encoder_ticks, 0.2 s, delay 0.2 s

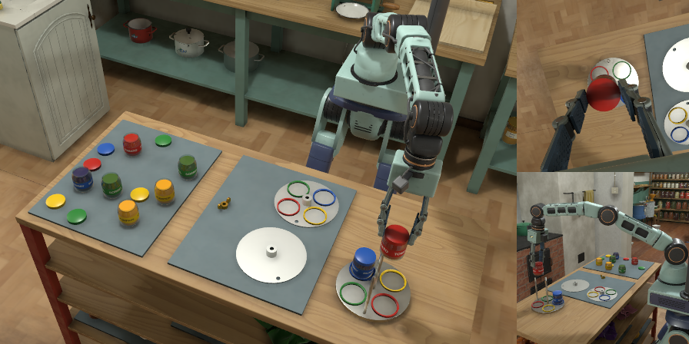R joints -19 57 2 36 -4 78 18, 708 231 1077, 16 1 -99, 5 -100 0, 53. Torso joints 397. Base. Camera 1589 257 1999, -68 -28 -68, -41 91 3
1830,2698,2071,2456,1997,2937,2251,53,397,0,0,2048

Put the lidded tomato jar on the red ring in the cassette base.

1819,2765,2078,2500,1992,2817,2225,40,397,0,0,2048
